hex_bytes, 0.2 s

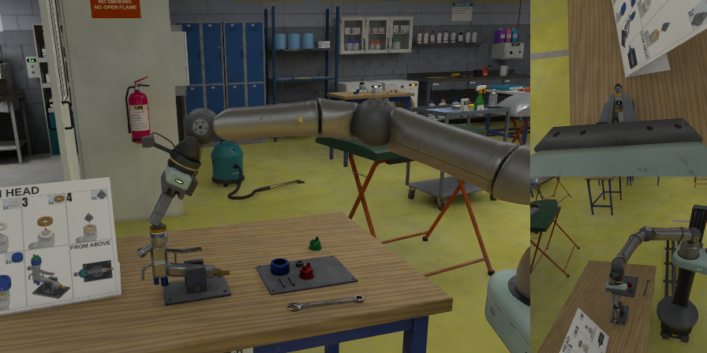R -245 344 955, -49 87 -11, -23 0 97, 12. Base. Camera 1383, -1 26 97, 100 2 0

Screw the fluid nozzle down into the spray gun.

7F680880365D7FEAE4E8B800800800
